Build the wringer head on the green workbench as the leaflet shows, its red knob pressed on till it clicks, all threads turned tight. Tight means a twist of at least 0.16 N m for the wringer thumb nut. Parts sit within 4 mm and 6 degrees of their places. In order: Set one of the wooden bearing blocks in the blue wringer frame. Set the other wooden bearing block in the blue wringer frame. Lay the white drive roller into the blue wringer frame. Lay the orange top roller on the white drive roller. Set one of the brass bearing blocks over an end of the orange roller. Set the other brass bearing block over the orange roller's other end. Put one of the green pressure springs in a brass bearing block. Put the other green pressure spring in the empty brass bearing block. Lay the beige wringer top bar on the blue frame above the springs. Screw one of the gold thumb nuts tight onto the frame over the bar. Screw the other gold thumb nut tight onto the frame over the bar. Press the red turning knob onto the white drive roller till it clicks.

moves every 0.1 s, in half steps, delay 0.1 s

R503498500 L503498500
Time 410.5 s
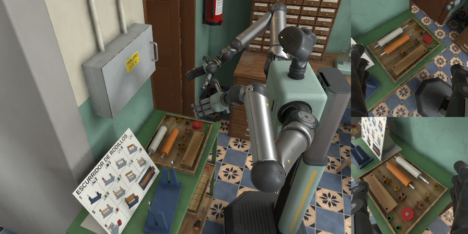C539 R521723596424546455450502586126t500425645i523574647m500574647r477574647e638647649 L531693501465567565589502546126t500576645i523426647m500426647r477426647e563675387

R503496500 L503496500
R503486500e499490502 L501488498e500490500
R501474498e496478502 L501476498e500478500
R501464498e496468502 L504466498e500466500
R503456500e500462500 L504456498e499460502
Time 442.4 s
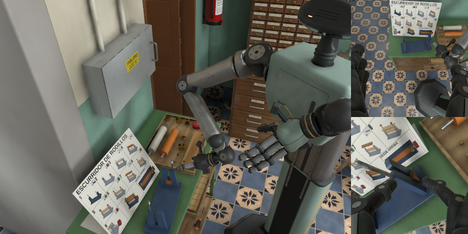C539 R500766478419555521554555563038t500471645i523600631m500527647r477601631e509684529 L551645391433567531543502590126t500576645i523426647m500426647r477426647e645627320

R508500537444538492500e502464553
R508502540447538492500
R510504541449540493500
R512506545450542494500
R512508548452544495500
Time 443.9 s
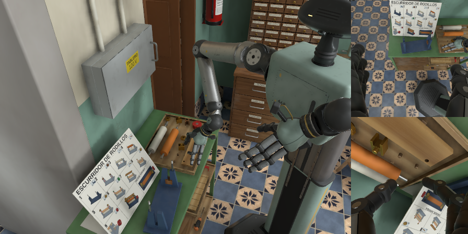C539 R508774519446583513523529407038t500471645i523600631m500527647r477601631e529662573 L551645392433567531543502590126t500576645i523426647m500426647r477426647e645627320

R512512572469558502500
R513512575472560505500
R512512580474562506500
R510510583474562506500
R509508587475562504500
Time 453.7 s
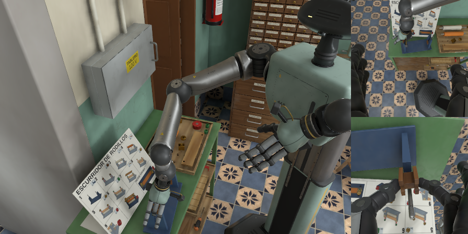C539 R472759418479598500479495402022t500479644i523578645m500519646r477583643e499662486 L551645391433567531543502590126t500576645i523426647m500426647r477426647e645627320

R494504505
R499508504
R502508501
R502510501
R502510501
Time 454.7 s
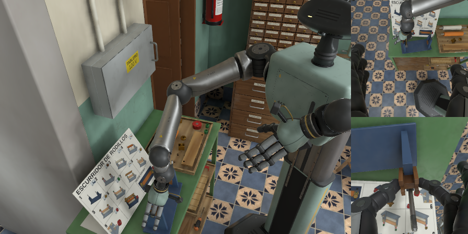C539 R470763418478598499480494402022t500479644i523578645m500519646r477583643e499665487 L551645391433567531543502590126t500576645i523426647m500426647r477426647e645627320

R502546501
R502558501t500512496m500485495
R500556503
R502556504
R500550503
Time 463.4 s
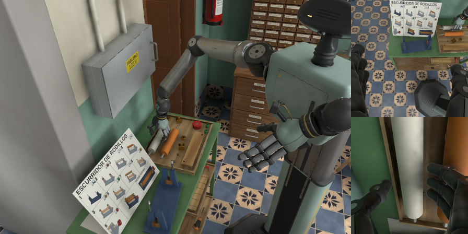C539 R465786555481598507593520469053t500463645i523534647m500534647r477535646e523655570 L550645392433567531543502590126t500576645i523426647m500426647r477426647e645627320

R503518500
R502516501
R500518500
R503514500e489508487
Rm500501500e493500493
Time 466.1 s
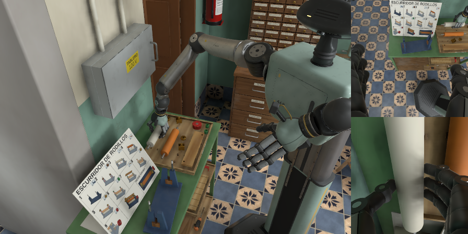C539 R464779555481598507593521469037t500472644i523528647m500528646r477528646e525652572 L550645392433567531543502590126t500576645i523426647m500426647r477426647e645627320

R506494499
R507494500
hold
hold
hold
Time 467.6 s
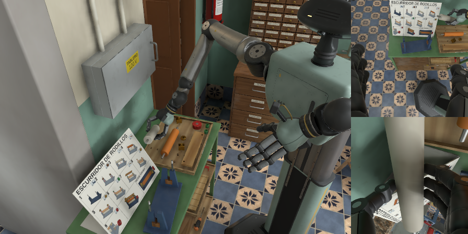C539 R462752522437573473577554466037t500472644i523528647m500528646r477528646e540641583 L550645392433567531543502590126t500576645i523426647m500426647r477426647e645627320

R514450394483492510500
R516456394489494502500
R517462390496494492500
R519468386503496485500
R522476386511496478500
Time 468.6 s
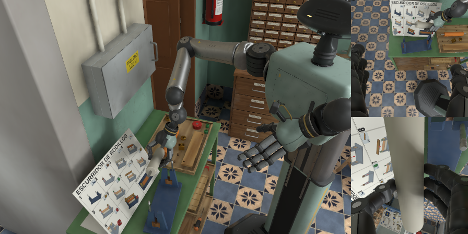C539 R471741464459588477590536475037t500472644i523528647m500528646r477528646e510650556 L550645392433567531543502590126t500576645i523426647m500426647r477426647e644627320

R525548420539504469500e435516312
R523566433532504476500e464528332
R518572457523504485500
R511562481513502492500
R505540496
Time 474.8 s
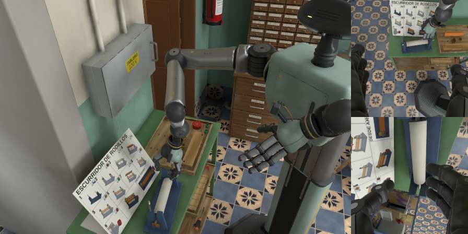C539 R482742454469594489593528478049t500466644i523533647m500533647r477534647e497650528 L551645391433567531543501590126t500576645i523426647m500426647r477426647e645627320

R543510592470498518500i500501500
R535524596477500515500
R524532601486502512500
R518538606494502508500
R513544610502502504500
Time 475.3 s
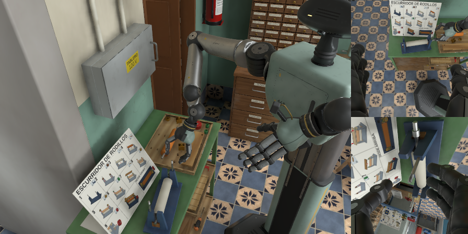C539 R491747480456585471589536471053t500464645i523535647m500534647r477534647e522650570 L551645392433567531543502590126t500576645i523426647m500426647r477426647e645627320

R506546612507504500500
R500544610512506494500
R497544611517506490500
R492542607519506487500
R488542610520506485500e514496508
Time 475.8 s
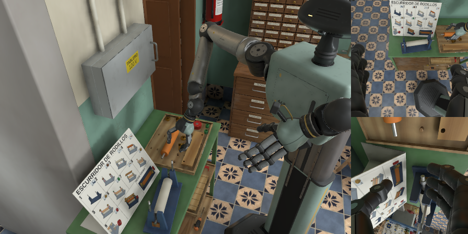C539 R492760511459589481589535471053t500464645i523535647m500534647r477534647e537644581 L551645392433567531543502590126t500576645i523426647m500426647r477426647e645627320

R484540609520508482500e504502501
R481542607521508481500e490508493
R475542600519508479500
R474542592518508481500
R480540569513506485500
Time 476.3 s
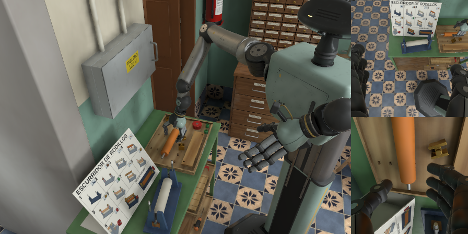C539 R486771540475597500592524470053t500464645i523535647m500534647r477534647e537644581 L551645392433567531543502590126t500576645i523426647m500426647r477426647e644627320

R487536542509504491500
R495520521
R501504506
hold
hold
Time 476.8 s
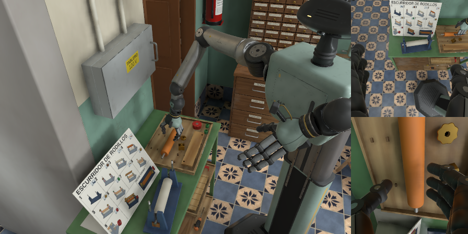C539 R484778548480598506593521469053t500464645i523535647m500534647r477534647e532648578 L550645392433567531543502590126t500576645i523426647m500426647r477426647e644627320

R501522498501502498500
R500544500
R498548499
R498542499
R500534500
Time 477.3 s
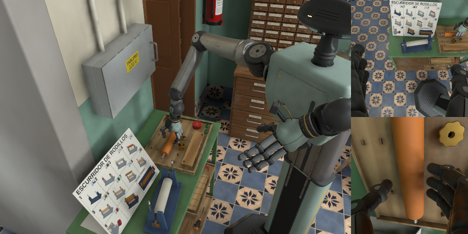C539 R483787548481598507593520468053t500464645i523535647m500534647r477534647e528651574 L550645392433567531543502590126t500576645i523426647m500426647r477426647e644627320

R502526501
R503514502
hold
R501498498
Rt500502500i500498500m500498500r500498500
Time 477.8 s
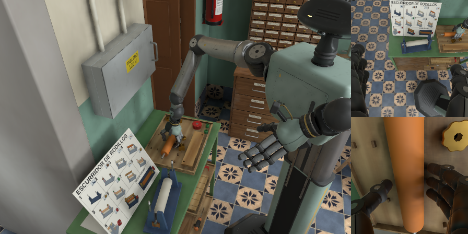C539 R483792549481598507593520468053t500464645i523535647m500534647r477534647e525655571 L551645392433567531543502590126t500576645i523426647m500426647r477426647e644627320

Rt500506500i500495500m500495500r500495500
Rt500509500i500491500m500491500r500491500
Rt500511500i500489500m500494500r500493500
Rt500508498i500496499m500497499r500496499
Rt500516495i500493498m500493498r500493498
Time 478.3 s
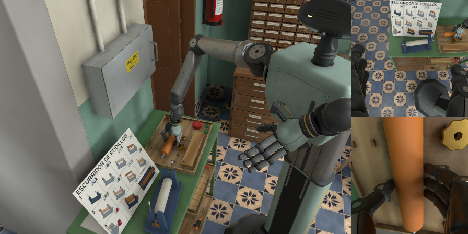C539 R483792548481598507593520468041t500470646i523528647m500528647r477528647e525655571 L551645392433567531543502590126t500576645i523426647m500426647r477426647e644627320

Rt500526489i500488496m500486496r500487496
Rt500527489i500485496m500485496r500485496
R503494500t500529488i500482495m500482495r500482495
R503486500t500528489
R503474500
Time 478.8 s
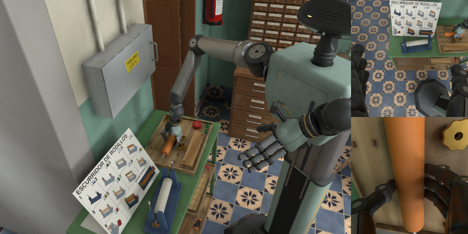C539 R483792549481598507593520468038t500473644i523528647m500528646r477528647e525655571 L550645392433567531543502590126t500576645i523426647m500426647r477426647e644627320

R503458500
R504446498
R504448498
R501456498
R503474500
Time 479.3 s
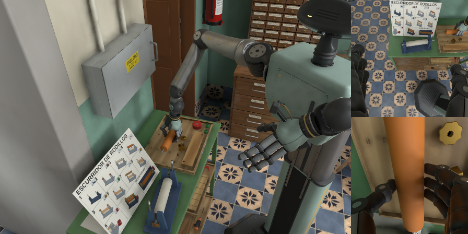C539 R483781549481598507593520468038t500473644i523528647m500528646r477528647e530650576 L551645392433567531543502590126t500576645i523426647m500426647r477426647e645627320

R501488498
hold
hold
R498482482498500503500
R493466461494500505500
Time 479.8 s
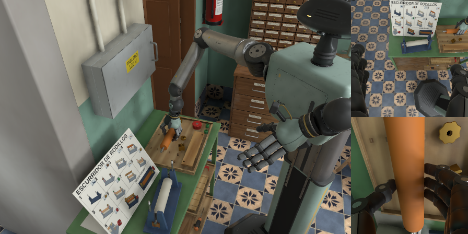C539 R483779548481598507593520468038t500473644i523528647m500528646r477528647e531648577 L550645392433567531543502590126t500576645i523426647m500426647r477426647e644627320

R484460432487498508500
R480460410480496511500
R480458397475496511500
R480456393472496512500
R484454395472494512500
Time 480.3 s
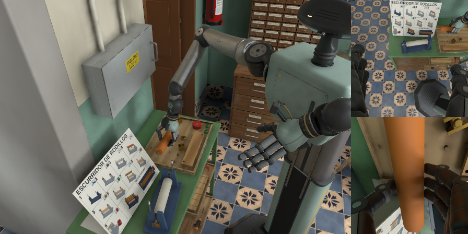C539 R477769526473596490592523467038t500473644i523528647m500528646r477528647e531647577 L550645392433567531543502590126t500576645i523426647m500426647r477426647e645627320

R486452392472494512500
R489450394473494510500
R490448393475494507500
R492448394480496503500
R496446392487496501500e460506469
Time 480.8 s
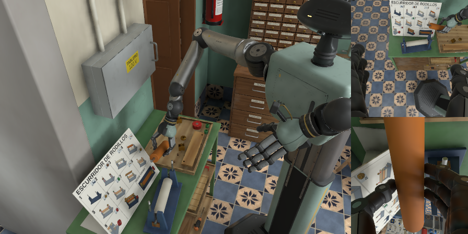C539 R473757496466588466591522466038t500473644i523528647m500528646r477528647e529648576 L550645392433567531543502590126t500576645i523426647m500426647r477426647e644627320

R500446392497496498500
R500444390505496496500
R509452391517496493500
R511454388529496491500
R513476399540498489500
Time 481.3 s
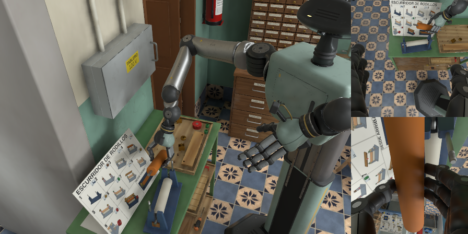C539 R472744467471590469593520470038t500473644i523528647m500528646r477528647e514650560 L550645392433567531543502590126t500576645i523426647m500426647r477426647e644627320

R516500408547500489500
R518528427543500491500
R518562451533498494500
R516580477522498496500
R508566496e501532447
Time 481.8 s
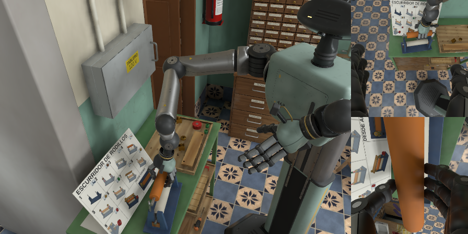C539 R476753447479598503596521479038t500473644i523528647m500528646r477528647e496653517 L550646391433567531543501590126t500576645i523426647m500426647r477426647e644627320

R503544502e502518477
R502518504500500500500
hold
hold
hold
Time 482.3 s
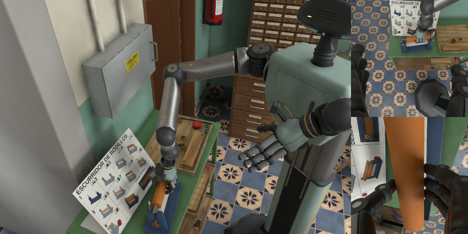C539 R476761447479598505596521480038t500473644i523528647m500528646r477528647e496658510 L551645392433567531543502590126t500576645i523426647m500426647r477426647e645627320

R502496501
R502500501499500502500
R502504501
R504506501
R503506500
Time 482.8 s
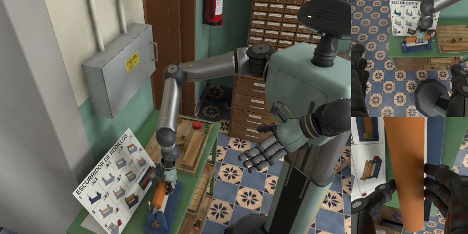C539 R476762446479598504595522480038t500473644i523528647m500528646r477528647e496659510 L551645392433567531543502590126t500576645i523426647m500426647r477426647e645627320

R502506501
R503508502
R503508502
R502506501
R502506501
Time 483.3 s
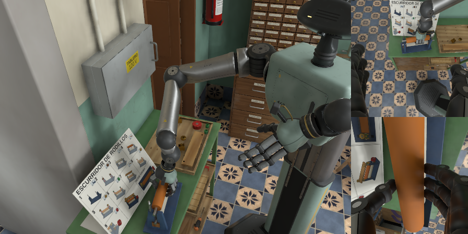C539 R476765446479598504596522480038t500473644i523528647m500528646r477528647e496660509 L551645391433567531543502590126t500576645i523426647m500426647r477426647e645627320

R503506502
R503508502
R503506500
R503506500t500527490i500482494r500482495
R504506501
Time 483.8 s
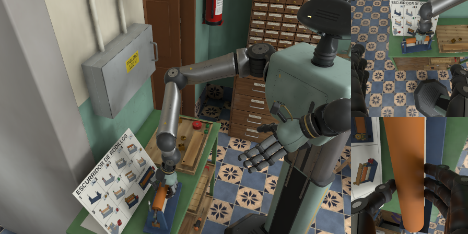C539 R476768446479598504595522480038t500473644i523528647m500528646r477528647e496662508 L551645391433567531543502590126t500576645i523426647m500426647r477426647e645627320

R503508502
R503504502
R503496502
hold
R502496501
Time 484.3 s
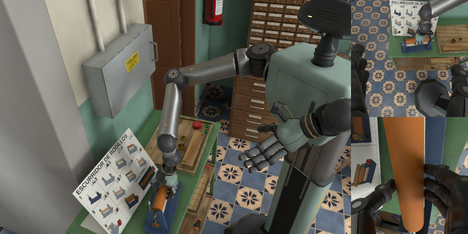C539 R477770446479598504595522480038t500472645i523528646m500528646r477528647e497663508 L551645391433567531543502590126t500576645i523426647m500426647r477426647e645627320

hold
hold
hold
R502498501t500525491i500484496m500484496r500484496
Rt500512497i500493499m500493499r500493499
Rt500499500i500501500m500500501r500500501
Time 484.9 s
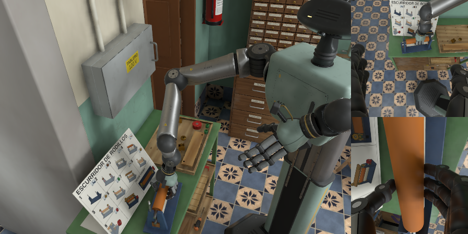C539 R477770446479598504595522480038t500472645i523528646m500528646r477528647e497663508 L551645391433567531543502590126t500576645i523426647m500426647r477426647e645627320

Rm500501500r500501500
hold
Rt500500499i500501499m500501499r500501499
Rt500499500i500502500m500502500r500502500
Rt500494500i500506500m500506500r500506500
Rt500491500i500506500m500507500r500506500
Rt500493500m500504500
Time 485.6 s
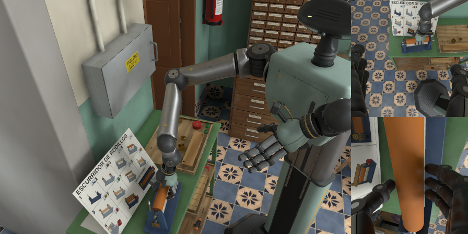C539 R477770446479598504595522480048t500467645i523533647m500533647r477533647e497663508 L551645391433567531543502590126t500576645i523426647m500426647r477426647e645627320

Rt500497500m500502500
hold
hold
R500492503
R500482503
R502466501
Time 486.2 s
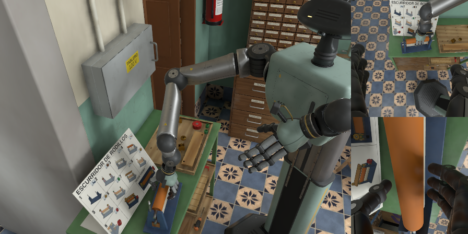C539 R477769446479598504595522480055t500463645i523536646m500536646r477536647e497663508 L551645391433567531543502590126t500576645i523426647m500426647r477426647e645627320

R503452502
R503442502
R502438501
R502456501
R502482501
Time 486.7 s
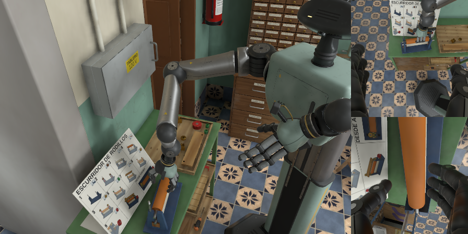C539 R477755446479598504595522480055t500463645i523536646m500536646r477536647e496657511 L551645391433567531543502590126t500576645i523426647m500426647r477426647e645627320

hold
hold
hold
Rt500497501i500506501m500503501r500506501
Rt500486504i500525502m500514503r500524501
Rt500474503i500549494m500527502r500545495
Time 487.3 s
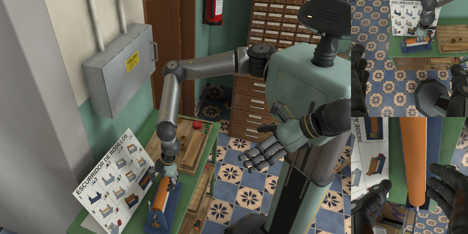C539 R477755446479598504596522480056t500462645i523537647m500536647r477537647e495656511 L551645391433567531543502590126t500576645i523426647m500426647r477426647e645627320

Rt500469500i500551487m500532499r500553486
Rt500474497i500536485m500525497
Ri500520488
Rt500490497i500512491r500512491
Rt500495499
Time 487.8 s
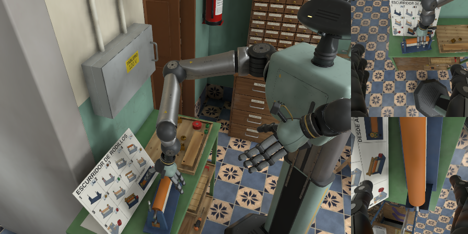C539 R477755446479598504596522480126t500429646i523595635m500572647r477595635e495656511 L551645391433567531543502590126t500576645i523426647m500426647r477426647e645627320

Rt500499499m500499500
R503494510500492500500t500505500m500496500
R507490522499478502500t500508500m500493500
R512488548493464507500t500510500m500491500
R519488577488452514500t500510500m500490500
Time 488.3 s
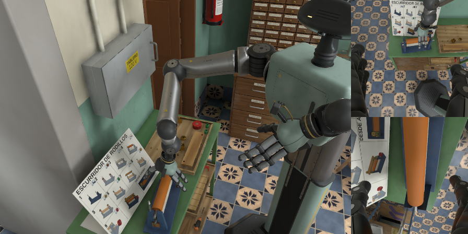C539 R477754448478598503597522487122t500429645i523602629m500569647r477603629e495655514 L551645391433567531543501590126t500576645i523426647m500426647r477426647e645627320

R526490602487448518500t500509500m500489500
R532494614491448520500t500507499m500489499
R532498614497450522500t500506499m500489499
R530504610505452523500t500506500m500489500
R528510608514454522500t500507500m500489500
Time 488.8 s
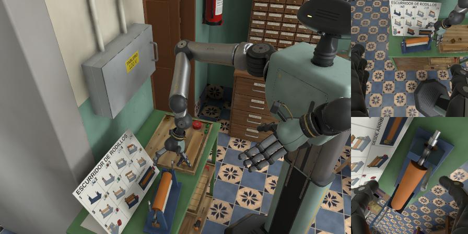C539 R483752474466592482588538529093t500442645i523602629m500553646r477603629e510652555 L551645392433567531543502590126t500576645i523426647m500426647r477426647e645627320

R530514607522454518500t500508500m500489501
R531520605528456512500t500509500m500489500
R531526605531458508500t500509500m500488500
R529530604534458500500t500509500m500495500
R529536604538456495500t500509500m500495500
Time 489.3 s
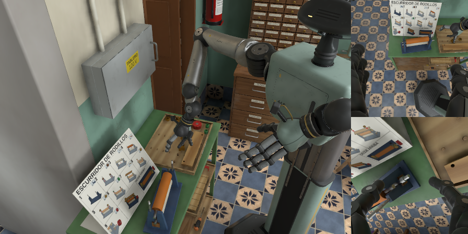C539 R491757504460591486561537570067t500452645i523602629m500536647r477603629e532647577 L551645392433567531543502590126t500576645i523426647m500426647r477426647e645627320

R527544600537456489500t500508500
R527550597536454484500t500509500
R526554587529454479500t500501500m500497500
R523556578523454477500t500509498i500497502m500485496r500498501
R518546554517460483500t500502500i500501500m500499500r500499500
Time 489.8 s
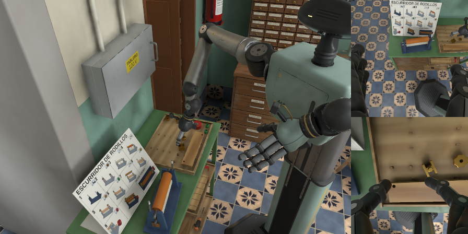C539 R498770531474597502527505596051t500462645i523602629m500531647r477603629e536645581 L551645392433567531543502590126t500576645i523426647m500426647r477426647e644627320

R511532533511468488500t500504500r500500499
R505516513506482495500t500502500r500502498
Rm500504500r500502498
R504498498500498500500m500502500
hold
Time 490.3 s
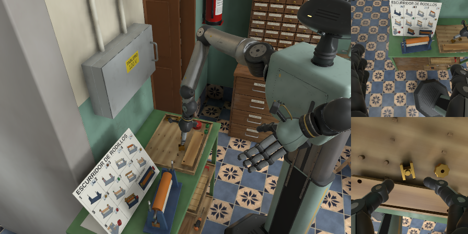C539 R501778539483598506503494600046t500467645i523602629m500530647r477598633e534647579 L550645392433567531543502590126t500576645i523426647m500426647r477426647e644627320

Rr500502498
hold
R500514500500496500500r500503497
R497538500500488500500m500499500r500507494
R496546502500488503500t500504500m500496500
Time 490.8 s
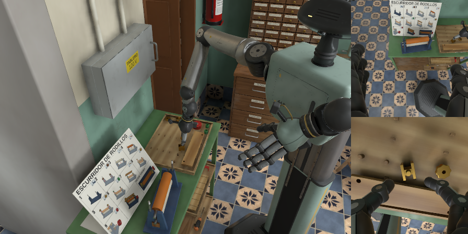C539 R501780539483598505500495600046t500467645i523602629m500531647r477595635e533648579 L551645392433567531543502590126t500576645i523426647m500426647r477426647e644627320

R496544502500490503500t500505500m500495500
R497536500
R500528500500498500500t500502500m500497500
R502518501m500500501
R502506501t500501500m500498500
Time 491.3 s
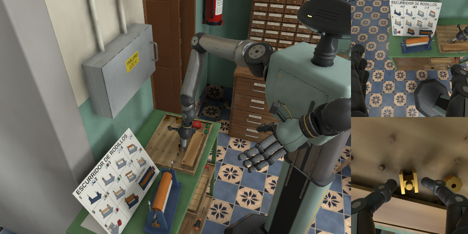C539 R499791539482598504494494600037t500471645i523602629m500526646r477600631e527653574 L550645392433567531543502590126t500576645i523426647m500426647r477426647e644627320

Rt500506499i500497502m500491498r500501499
Rt500501500i500501500m500498499r500502498
Rt500503500m500497500
Rt500504501m500497501
hold
